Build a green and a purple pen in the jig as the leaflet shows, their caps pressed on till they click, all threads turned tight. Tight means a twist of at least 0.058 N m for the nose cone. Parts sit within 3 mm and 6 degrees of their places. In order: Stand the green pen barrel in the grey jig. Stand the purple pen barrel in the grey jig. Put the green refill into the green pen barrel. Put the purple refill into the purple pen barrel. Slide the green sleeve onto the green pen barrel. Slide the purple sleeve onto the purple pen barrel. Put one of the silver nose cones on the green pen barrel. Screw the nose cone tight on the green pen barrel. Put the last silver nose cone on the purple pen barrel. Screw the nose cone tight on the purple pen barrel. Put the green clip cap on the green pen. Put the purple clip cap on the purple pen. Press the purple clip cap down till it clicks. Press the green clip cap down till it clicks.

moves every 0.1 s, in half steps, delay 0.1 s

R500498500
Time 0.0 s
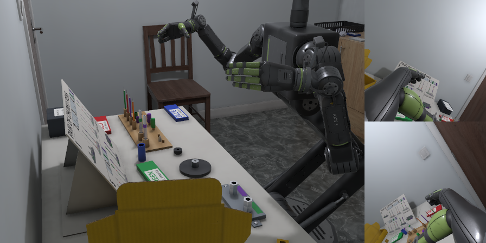C523 R487575653497522402400493501096t515488623i521606624m504606625r487607622l472604602e561623716 L539572501428521566569534564096t515512623i521394624m504394625r487393622l472396602e617640501

R500494500 L500494500
R500480500e500480500 L500480500e499480498
R500462500e500464500 L500462500e499464498
R500450500e498452501 L500450500e499452496
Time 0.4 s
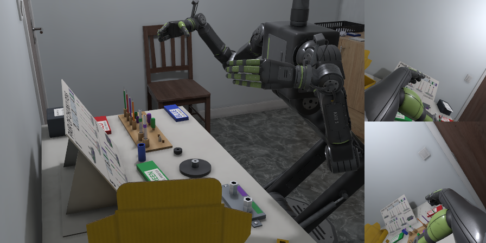C523 R487570653497522402400493501096t515488623i521606624m504606625r487607622l472604602e560619717 L539568501428521566569534564096t515512623i521394624m504394625r487393622l472396602e617636501

R500450500e496452501 L500448500e500452494
R500452500e498454501 L500452500e499454496
R500462500e502462499 L499462498e500462506
R500480500e507476495 L500480500e503476514
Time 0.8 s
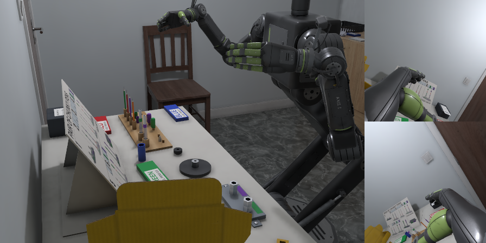C523 R487561653497522403400493501096t515488623i521606624m504606625r487607622l472604602e560610717 L539558501428521566569534564096t515512623i521394624m504394625r487393622l472396602e617627500

hold
L500500500
R500498500
hold
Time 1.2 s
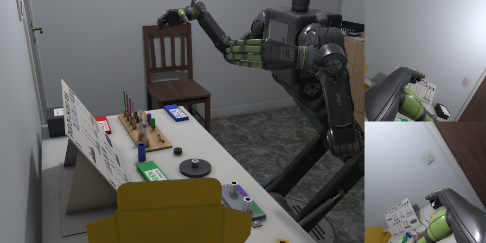C523 R487560653497522402400493501096t515488623i521606624m504606625r487607622l472604602e561609716 L539558501428521566569534564096t515512623i521394624m504394625r487393622l472396602e617626501

hold
R501498497
R502498493503498503500
R502496482507494506500
R504494471510490511500
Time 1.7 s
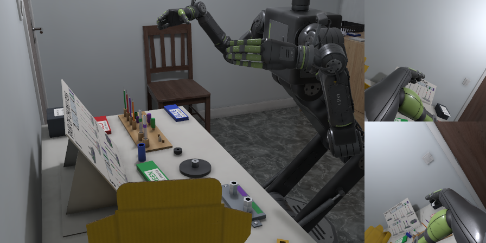C523 R487560652498524403400492500096t515488623i521606624m504606625r487607622l472604602e560608716 L539558501428521566569534564096t515512623i521394624m504394625r487393622l472396602e617626501

R508496463516486515500
R510496453520482518500
R512496446523478521500
R515496443525476527500
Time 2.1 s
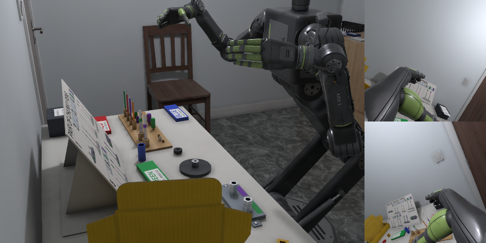C523 R489560643506536407403481487096t515488623i521606624m504606625r487607622l472604602e553604716 L539558501428521566569534564096t515512623i521394624m504394625r487393622l472396602e617626501

R518496440529474532500
R522500439532472535500e454464491
R523502440535470536500e458456496
R525506446537468537500e457450494
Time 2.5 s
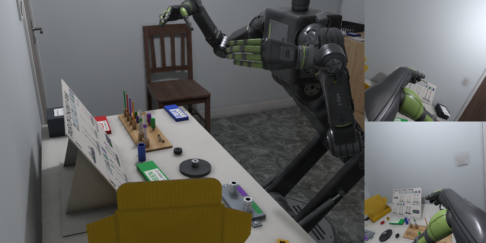C523 R493561631512558419414465462096t515488623i521606624m504606625r487607622l472604602e544597714 L538558501428521566569534564096t515512623i521394624m504394625r487393622l472396602e617626501

R525508452539468541500e463448497
R523514459539468541500e467446497
R520514467539468541500e473444502
R518518474539468541500e477440502
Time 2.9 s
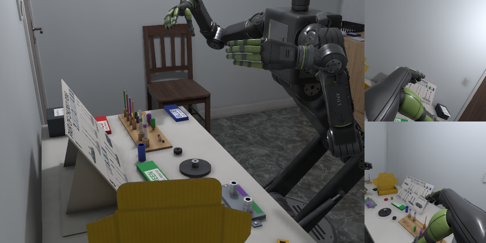C523 R497564622508581443439459432096t515488623i521606624m504606625r487607622l472604602e536585713 L538558501428521566569534564096t515512623i521394624m504394625r487393622l472396602e617626501

R515518484538470539500e481442501
R511518494537470537500e485442501
R507518502537472535500e491444503
R505518507533474532500e494450502
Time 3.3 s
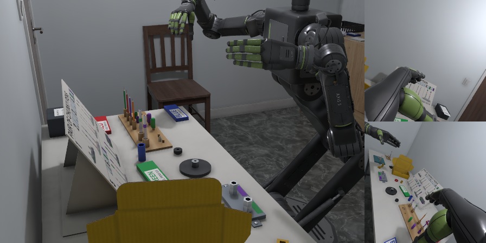C523 R499569619493595469468468411096t515488623i521606624m504606625r487607622l472604602e533572714 L538558500428521566569534564096t515512623i521394624m504394625r487393622l472396602e617626501

R502514510532476529500e497452503
R499512513528478524500e502452506
R498510518525480521500e505458507 Le500496506
R498508518521482518500e506468504
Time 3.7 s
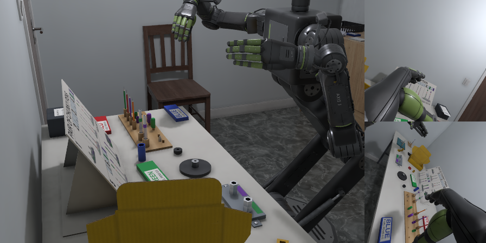C523 R499573622477597488490485402096t515488623i521606624m504606625r487607622l472604602e533563715 L538558500428521566569534564096t515512623i521394624m504394625r487393622l472396602e617625502

R497508516518486515500e507474506
R499504513515490512500e506476504
R500502511512492508500e503484501
R499500509507494506500e503492501
